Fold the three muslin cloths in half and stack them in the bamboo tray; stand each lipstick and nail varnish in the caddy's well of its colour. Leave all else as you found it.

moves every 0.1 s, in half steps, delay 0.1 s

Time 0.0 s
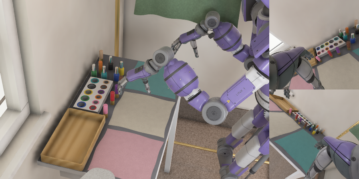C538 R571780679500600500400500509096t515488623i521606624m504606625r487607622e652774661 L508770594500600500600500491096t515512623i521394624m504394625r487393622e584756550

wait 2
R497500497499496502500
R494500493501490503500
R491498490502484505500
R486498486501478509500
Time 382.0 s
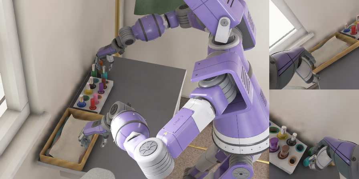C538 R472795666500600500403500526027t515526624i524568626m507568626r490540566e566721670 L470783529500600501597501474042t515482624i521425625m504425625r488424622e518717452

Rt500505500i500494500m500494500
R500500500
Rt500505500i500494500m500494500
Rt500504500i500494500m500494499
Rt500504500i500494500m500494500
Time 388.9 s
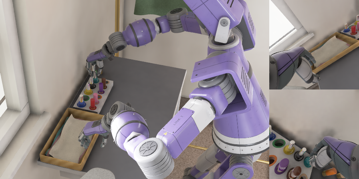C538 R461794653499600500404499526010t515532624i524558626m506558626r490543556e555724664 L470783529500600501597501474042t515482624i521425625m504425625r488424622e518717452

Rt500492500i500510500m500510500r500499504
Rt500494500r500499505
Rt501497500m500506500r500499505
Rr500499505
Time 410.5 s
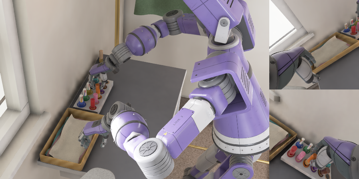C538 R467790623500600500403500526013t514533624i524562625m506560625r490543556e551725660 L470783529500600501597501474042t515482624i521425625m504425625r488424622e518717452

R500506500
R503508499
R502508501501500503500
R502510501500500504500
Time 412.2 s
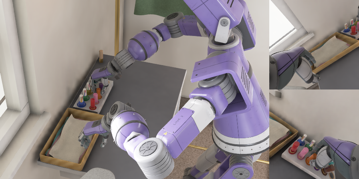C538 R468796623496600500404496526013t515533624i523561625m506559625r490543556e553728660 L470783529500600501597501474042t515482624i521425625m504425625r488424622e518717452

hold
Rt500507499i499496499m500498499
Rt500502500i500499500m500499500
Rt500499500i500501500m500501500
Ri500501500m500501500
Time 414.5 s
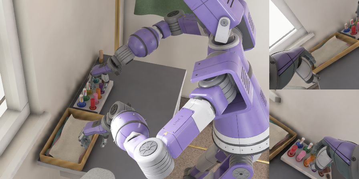C538 R468790623496600500404496526030t515524625i524569625m506570625r490540566e553725661 L470783529500600501597501474042t515482624i521425625m504425625r488424622e518717452

R501474515499500502500
R500480528
R500486545501500503500e518482520
R501494560500500504500e524482522
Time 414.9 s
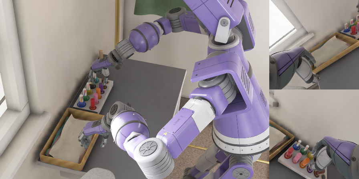C538 R468784626495600500404495526030t515524625i524569625m506570625r490540566e554723664 L470783529500600501597501474042t515482624i521425625m504425625r488424622e518717452

R499500575502500505500e532484523
R501500588502500507500
R501500599502500507500
R501502605502500507500
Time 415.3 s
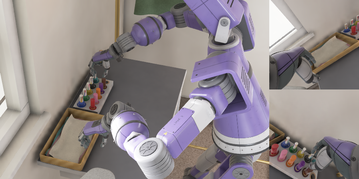C538 R467783641491600501404491526030t515524625i524569625m506570625r490540566e561719668 L470783529499600501597501474042t515482624i521425625m504425625r488424622e519717452

R500500613503500508500
R500500613503500510500
R501500616503500510500e521482512
R502500612503500508500
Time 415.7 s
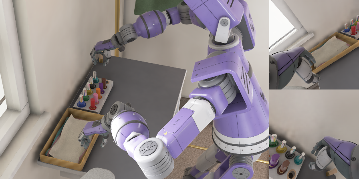C538 R467783661487599503404487526030t515524625i524569625m506570625r490540566e568717672 L470783529500600501597501474042t515482624i521425625m504425625r488424622e518717452

R501498610503500508500
R500502603502500507500
R500500590502500507500
R499500581502500507500
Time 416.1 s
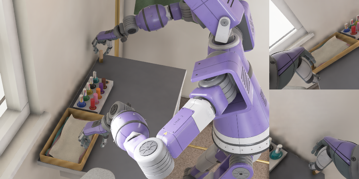C538 R467784686481598504405480525030t515524625i524569625m506570625r490540566e569714673 L470783529500600501597501474042t515482624i521425625m504425625r488424622e518717452

R500506566502502505500
R500512551503502503500
R499518530501500503500
R499524519
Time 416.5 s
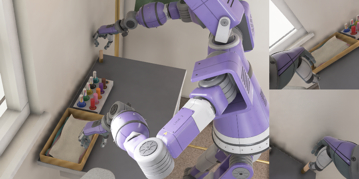C538 R467784699477597505406477525030t515524625i524569625m506570625r490540566e566715672 L470783529500600501597501474042t515482624i521425625m504425625r488424622e519717452

R499530508m501500500
R499534502
R498534499
R498532499m500501500
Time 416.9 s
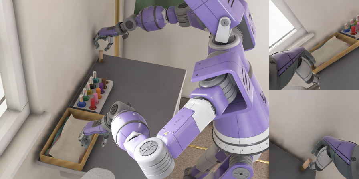C538 R467789703476597505406475525029t515524625i524569625m506569625r490540566e564720670 L471783529500600501597501474042t515482624i521425625m504425625r488424622e519717452

R498530499
R498526499m500502500
R498518499
R498512499
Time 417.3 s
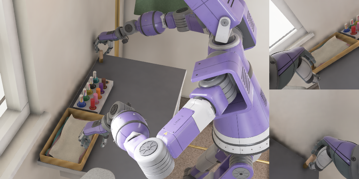C538 R467796703476597506406475525029t515524625i524569625m507568625r490540566e562725667 L471783529500600501597501474042t515482624i521425625m504425625r488424622e518717452

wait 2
Rm499502500
hold
Rt500503500i500497500m500499500
Rt500506500i500495500m500496500
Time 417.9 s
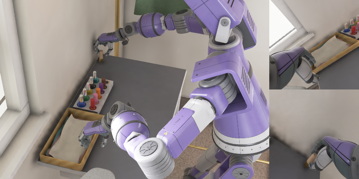C538 R467797703476597506407475525029t515524625i524569625m506569625r490540566e562726666 L471783529500600501597501474042t515482624i521425625m504425625r488424622e519717452

Ri500495500
Rt500505500i500495500m500496500
Rt500505500i500495500m500496500
Rt500505500i500495500m500496500
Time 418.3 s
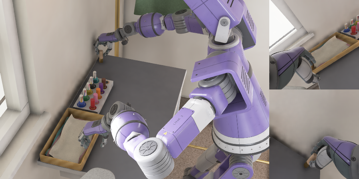C538 R467798703476597506406475525019t515530625i524564626m506565625r490540566e561726666 L470783529500600501597501474042t515482624i521425625m504425625r488424622e518717452

Rt500500499i500499500m500496501
Rt500504499i500498499m500499500
Rt501508497i499496498m500498498r500500498
Rt501511497i499495498r500500497
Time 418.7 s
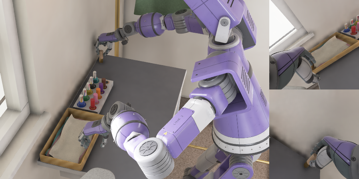C538 R467797703476597505406476525015t515531625i524561626m506562626r490540566e561726666 L470783529500600501597501474042t515482624i521425625m504425625r488424622e519717452

Rt501508498i499496499
Rm500497499r500500497
Rr500500497
Ri499495499
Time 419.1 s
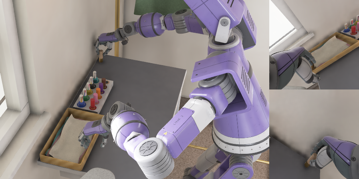C538 R467797703476597505406476525014t515533624i524561625m506562625r490540562e561726666 L470783529500600501597501474042t515482624i521425625m504425625r488424622e518717452

Rt501508498r500500497
hold
R500496500r500501497
R501490498t501509498
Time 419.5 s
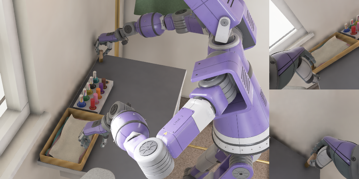C538 R467797703476597505406476525014t515533624i524561626m506562625r490540559e561726666 L470783529500600501597501474042t515482624i521425625m504425625r488424622e518717452

R505480491r500501498e515466523
R511474483r500501498e523450530
R519474473t501509497i499494498e529450530
R522472464t501510497m500496498r499501499e539464526
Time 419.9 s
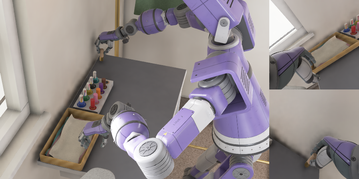C538 R468793700476597506406476525013t515533624i524561626m506562625r490542556e564720670 L471783529500600501597501474042t515482624i521425625m504425625r488424622e518717452

R526474454
R528472444
R527472433500500500500
R527476424
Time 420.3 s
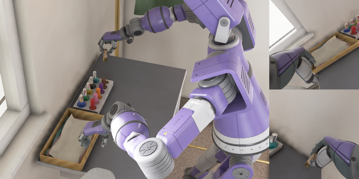C538 R473789692476597506406476525013t515533624i524561625m506562624r489543556e574716674 L470783529500600501597501474042t515482624i521425625m504425625r488424622e518717452

R522486419
R515494416
R509498416
R504500416
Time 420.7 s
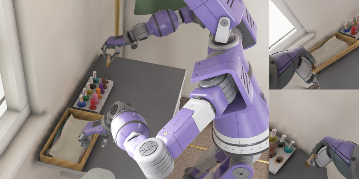C538 R478785676476597506406475525013t515533624i524561625m506562624r489543556e582718676 L471783529500600501597501474042t515482624i521425625m504425625r488424622e518717452

R500500421501500498500e488512493
R495502428e481512493
R491500439
R492504448
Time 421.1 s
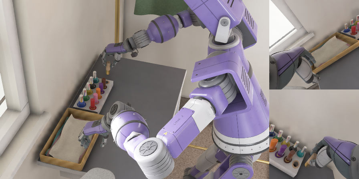C538 R478785658477597506406476525013t515533624i524561625m506562624r489543556e580720674 L470783529500600501597501474042t515482624i521425625m504425625r488424622e518717452

R491502462
R495510474
R497512486
R500516496
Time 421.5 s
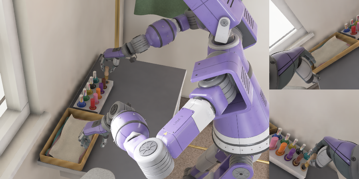C538 R476786650477597506406476525013t515533624i524561625m506562624r489543556e576724673 L470783529500600501597501474042t515482624i521425625m504425625r488424622e518717452

R500516500
R500514500
R500508500
hold
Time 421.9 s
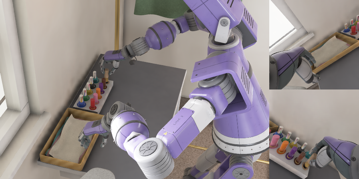C538 R476789650477597506406476525013t515533624i524561625m506562624r489543556e576725672 L470783529500600501597501474042t515482624i521425625m504425625r488424622e518717452

R500502500
hold
Rt502510497m500497499
hold
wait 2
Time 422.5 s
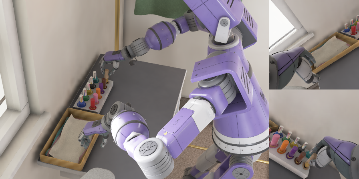C538 R476790650477597506406476525013t515533624i524561625m506562624r489543556e576726672 L470783529500600501597501474042t515482624i521425625m504425625r488424622e518717452

R501500498
R501502498
R501504498
R501506498
hold
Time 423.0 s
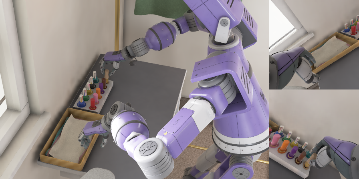C538 R476790650477597506406476525013t515533624i524561625m506562625r489543556e576726672 L470783529500600501597501474042t515482624i521425625m504425625r488424622e518717452

R500504500
R500504500
R500506500
R499508502498500499500
